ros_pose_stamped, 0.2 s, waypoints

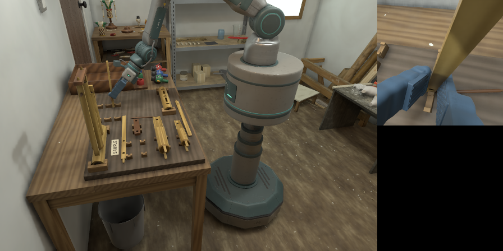R 713 -28 835, 68 19 -71, 0 -97 -26, 14. Base. Camera 587 1023 1356, -18 -81 -56, -98 20 2
pose: {position: {x: 0.7127, y: -0.0280, z: 0.8351}, orientation: {x: -0.923, y: 0.046, z: -0.362, w: 0.121}}
gripper: {position: 0.0138}
base: {forward: 0.0000, left: 0.0000, turn_left: 0.000}

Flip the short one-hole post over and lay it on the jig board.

pose: {position: {x: 0.7125, y: -0.0340, z: 0.8345}, orientation: {x: -0.923, y: 0.047, z: -0.361, w: 0.121}}
gripper: {position: 0.0081}
base: {forward: 0.0001, left: 0.0001, turn_left: 0.000}
